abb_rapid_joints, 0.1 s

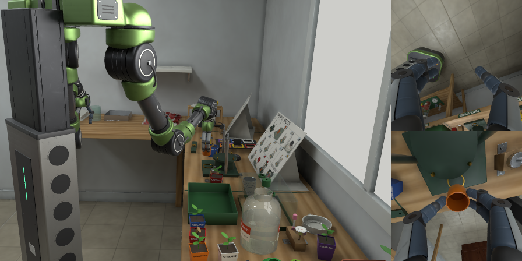R joints -16 29 81 12 -73 161, 669 -28 917, 0 -1 -100, -82 -57 1, 35, tips 0 -26 145, 12 25 147, -12 26 147. L joints 60 7 127 30 -103 147, 332 545 983, 0 0 -100, 98 20 0, 71, tips 0 45 146, 12 -44 147, -12 -44 147. Torso joints 623. Base. Camera -554 -1085 1451, 71 66 -27, 69 -73 3
T_ROB_R: MoveAbsJ [-16.0,29.4,81.3,12.3,-72.8,161.5], vmax, fine, tool0;
T_ROB_R: g_MoveTo 34.6;
T_ROB_R: Set_thumb [0.0,-26.0,145.0];
T_ROB_R: Set_index [11.5,25.5,146.7];
T_ROB_R: Set_middle [-11.5,25.8,146.7];
T_ROB_L: MoveAbsJ [59.9,7.1,126.8,29.6,-102.6,146.7], vmax, fine, tool0;
T_ROB_L: g_MoveTo 71.1;
T_ROB_L: Set_thumb [0.0,44.5,145.7];
T_ROB_L: Set_index [11.5,-43.7,146.9];
T_ROB_L: Set_middle [-11.5,-43.7,146.9];
Set_torso [622.9];
Set_base [0.0,0.0,0.0];

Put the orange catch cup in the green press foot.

T_ROB_R: MoveAbsJ [-16.0,27.8,77.0,12.9,-66.8,160.1], vmax, fine, tool0;
T_ROB_R: g_MoveTo 19.9;
T_ROB_R: Set_thumb [0.0,-15.3,142.1];
T_ROB_R: Set_index [11.5,18.2,145.2];
T_ROB_R: Set_middle [-11.5,17.2,144.8];
T_ROB_L: g_MoveTo 71.9;
T_ROB_L: Set_thumb [0.0,44.8,145.9];
T_ROB_L: Set_index [11.5,-44.0,146.9];
T_ROB_L: Set_middle [-11.5,-44.0,146.9];
